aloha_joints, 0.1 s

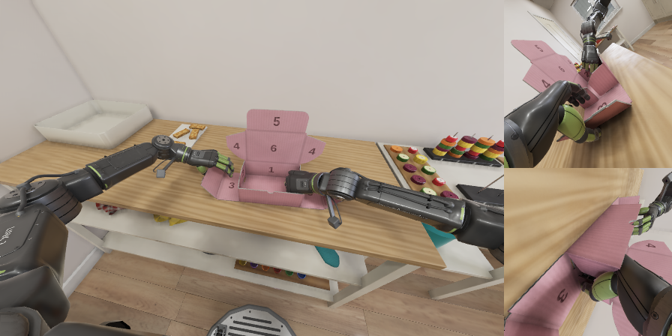R joints 77 45 -92 110 45 -40 -29, 539 -96 21, 75 -12 -65, -1 98 -20, 0, tips 15 38 123, 22 52 124, 6 50 122, -10 43 56, -22 42 51. L joints 69 52 -78 74 144 -61 -92, 527 188 38, 13 -46 -88, -2 89 -46, 63, tips 15 -8 124, 21 -86 125, 4 -86 125, -13 -86 122, -26 -82 111. Torso joints 381. Base. Head 8 43. Camera 101 13 495, 72 10 -68, 14 -99 0
[1.201, 0.907, -1.353, 1.292, 2.518, -1.061, -1.597, 0.66, 0.015, -0.008, 0.124, 0.021, -0.086, 0.125, 0.004, -0.086, 0.125, -0.013, -0.086, 0.122, -0.026, -0.082, 0.111, 1.336, 0.789, -1.606, 1.927, 0.791, -0.700, -0.510, 0.00, 0.015, 0.038, 0.123, 0.022, 0.052, 0.124, 0.006, 0.050, 0.122, -0.010, 0.043, 0.056, -0.022, 0.042, 0.051, 0.381, 0.000, 0.000, 0.000, 0.138, 0.750]

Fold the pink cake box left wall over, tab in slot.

[1.185, 0.883, -1.352, 1.304, 2.504, -1.024, -1.590, 0.66, 0.015, -0.008, 0.124, 0.021, -0.087, 0.125, 0.004, -0.087, 0.125, -0.012, -0.087, 0.122, -0.026, -0.085, 0.110, 1.299, 0.790, -1.611, 1.916, 0.729, -0.682, -0.495, 0.00, 0.018, 0.056, 0.116, 0.022, 0.044, 0.121, 0.006, 0.047, 0.120, -0.010, 0.043, 0.056, -0.021, 0.042, 0.051, 0.380, 0.000, 0.000, 0.000, 0.137, 0.750]
